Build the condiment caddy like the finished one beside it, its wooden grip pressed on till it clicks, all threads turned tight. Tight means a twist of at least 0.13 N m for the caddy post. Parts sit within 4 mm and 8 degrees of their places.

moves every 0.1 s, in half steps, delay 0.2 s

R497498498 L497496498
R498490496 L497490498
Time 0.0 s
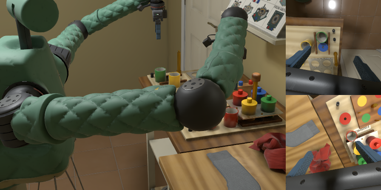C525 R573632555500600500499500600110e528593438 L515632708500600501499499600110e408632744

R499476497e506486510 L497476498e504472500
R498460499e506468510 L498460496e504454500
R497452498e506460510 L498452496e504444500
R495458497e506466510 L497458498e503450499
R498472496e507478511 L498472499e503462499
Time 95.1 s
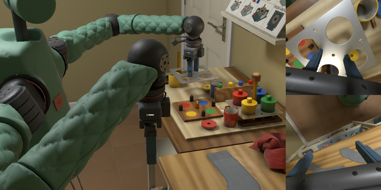C525 R502621438500600500499500600110e426610348 L551660642500600500551500586053e461621727

L509528391e592518448
L510532398500504500500e585518448
L503534420
L498536445500504500500
L498520476
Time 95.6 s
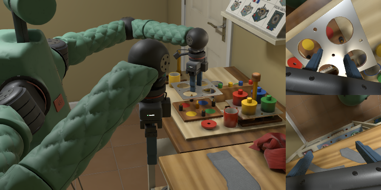C525 R503621438500600500499500600110e426610348 L553667613500600500553500585053e481625715

hold
hold
hold
L497496501
hold
hold
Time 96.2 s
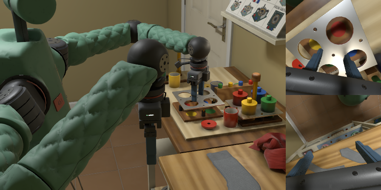C525 R502621438500600500499500600110e426610348 L553672608500600500554500584053e484626714

hold
hold
hold
L497498505
L499498506
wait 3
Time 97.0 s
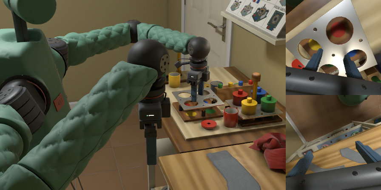C525 R502621438500600500499500600110e426610348 L552672609500600500554500584053e483626714

L497500501497500501500
L499504502
L499506502
L499506502498498499500
L499506502
L499506502
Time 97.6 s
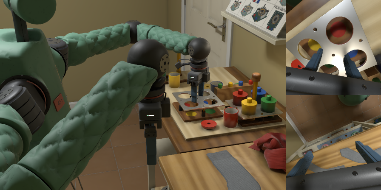C525 R502621438500600500499500600110e426610348 L553673609500600499554501584053e483627714

L499506502
L497506501
L496506502
L498508503
hold
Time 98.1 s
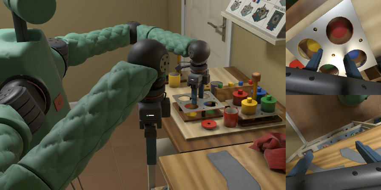C525 R502621438500600500499500600110e426610348 L553676609500600499553501585053e483628714

hold
L497496501
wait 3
L499498502500500500521
hold
hold
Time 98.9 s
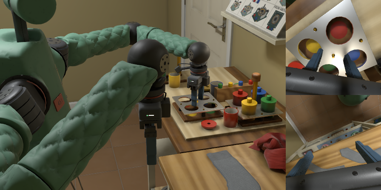C525 R502621438500600500499500600110e426610348 L553677609500600499553501585053e483629714

hold
L498486503
L497458505
L490432517
L479426543
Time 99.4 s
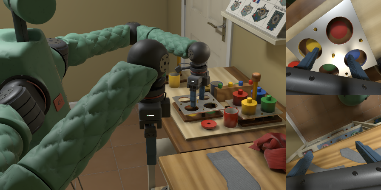C525 R502621438500600500499500600110e426610348 L553676609500600499553501585074e483629714

L469438570500498500503e445470537
L463456589500496500500
L459472595
L458486596500498500500
L458492596
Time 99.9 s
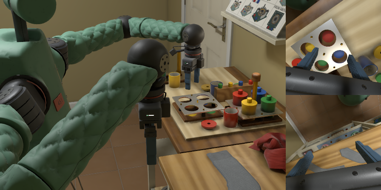C525 R502621438500600500499500600110e426610348 L546661624500600499551501586077e466621725

L458494601502498501500
L457494598502496501500
L458496596
L457496598500498500500
L457496598500498500500
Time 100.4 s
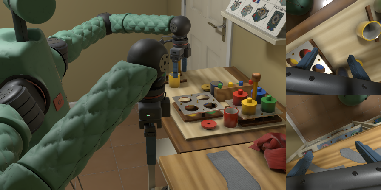C525 R502621438500600500499500600110e426610348 L535659650500600499550501587077e439620735

L457496598
L458496596503498499500
L457500598503496499500
L457506598
L463512585500498500500
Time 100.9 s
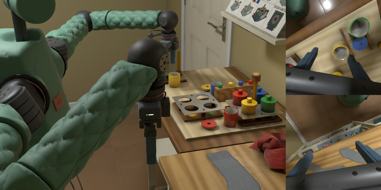C525 R502621438500600500499500600110e426610348 L524659676500600500548500588077e412617739

L472524562500498500500
L484528535
L493518515
hold
hold
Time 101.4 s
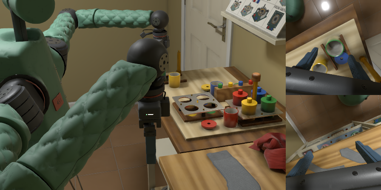C525 R502621438500600500499500600110e426610348 L517664693500600499547501588077e400615739

hold
hold
hold
L499496495
hold
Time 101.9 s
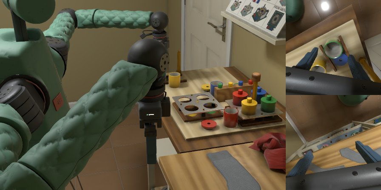C525 R502621438500600500499500600110e426610348 L517665693500600500547500588077e399615739

hold
hold
L498524499
L497550501e506510501
L497556501
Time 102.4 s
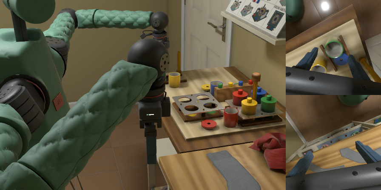C525 R502621438500600500499500600110e426610348 L517665693500600500547500588077e400615739

L497542501
L498522499
L498506499
hold
L498494499500500500474
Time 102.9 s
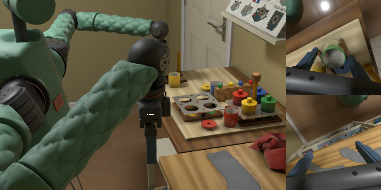C525 R502621438500600500499500600110e426610348 L517676693500600500547500588077e400616739

L498496499
hold
L498498499
L498498499501500498494
hold
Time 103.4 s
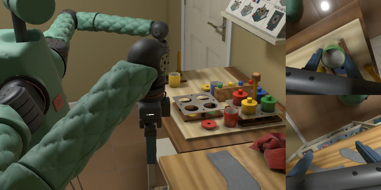C525 R502621438500600500499500600110e426610348 L517676693500600500547500588055e400616739

hold
L499466497
L502432492
L511410474
L522412452
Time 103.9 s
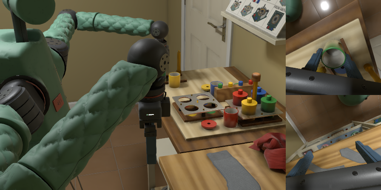C525 R502621438500600500499500600110e426610348 L517672693501600500547500588055e400616739

L534428432
L540452417e598508496
L545472406499500502500e607506492
Re501492503 L546484404e610504487
L546496404e609506482
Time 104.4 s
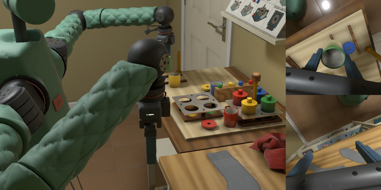C525 R502621438500600500499500600110e426609348 L526654677500600500547500588055e420617738

L546500404e611508478
L546504404e610510473
L547504402e613508468
L548504405
L548504405
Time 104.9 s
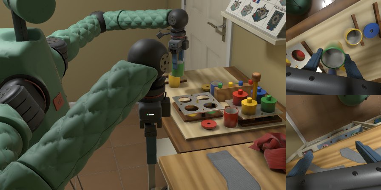C525 R502621438500600500499500600110e426609348 L537654654500600500546500589055e442619734

L546504404
L546502404
L547504402e604506443
L549506403e604504436
L547508407e594506437
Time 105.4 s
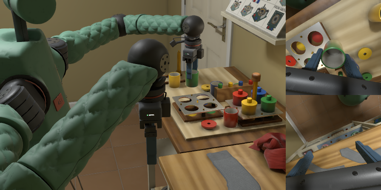C525 R502621438500600500499500600110e425609348 L552656626500600500546500589055e474621720

Re512506500 L545514410
L535520426e572514443
L526528445500500500500e552516456
L515520472e530510474
L501522491e515512486
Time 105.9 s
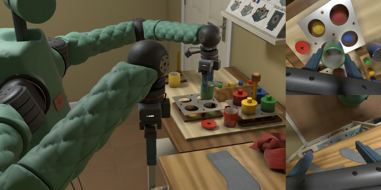C525 R503621438500600500499500600110e425609348 L564661603500600500546500589055e494623706

Re511502502
L498500503
hold
hold
hold
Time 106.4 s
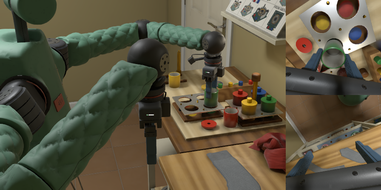C525 R502621438500600500499500600110e425610348 L565664601500600500546500589055e495624705

hold
L498496503
L497496505
L497498505
hold
hold
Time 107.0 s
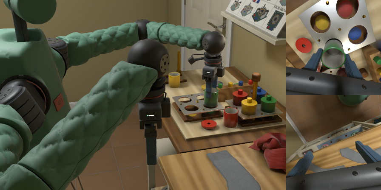C525 R502621438500600500499500600110e426610348 L565664601500600500546500589055e495624705

hold
L499508502
L500520500
L499528502
L499526502
L499522502
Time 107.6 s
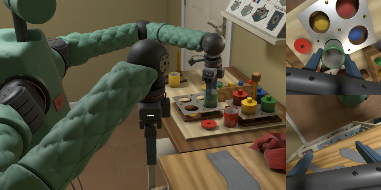C525 R502621438500600500499500600110e426610348 L565667601500600500546500589055e495625705

L497518501500500500513
hold
L499502502
hold
hold
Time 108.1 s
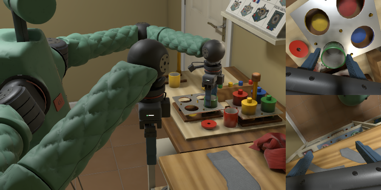C525 R502621438500600500499500600110e426610348 L565673601500600500546500589068e495627705

L496498502
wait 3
L498466503
L494436510500498500500
L483430536501492498500
L470444569501488498508
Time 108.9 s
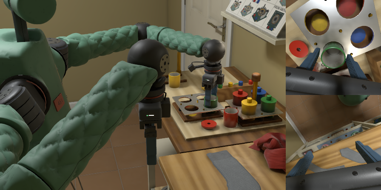C525 R502621438500600500499500600110e426610348 L565671601500600500546500589068e495627705

L461462591498486499500
L458478601497488501500
L457490598499488502500e423492550
L457494598502488501500e419490549
L457496598502488501500e417494546
